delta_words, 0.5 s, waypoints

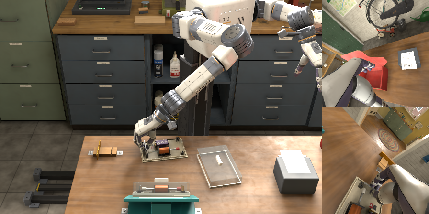R -62 977 1134, -2 100 4, -99 -2 -13, 0, tips 15 40 124, 24 53 125, 7 54 125, -10 43 56, -22 42 51. L 526 706 1175, 0 100 0, -51 0 86, 96, tips 15 12 123, 21 -106 124, 4 -106 125, -13 -107 122, -28 -104 102. Base. Camera 1009, 0 57 82, 100 0 0

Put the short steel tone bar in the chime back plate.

R left 1 down 4 away 2 tipnear 2t502512496i498493497m499495498r500500500l501499501 L right 0
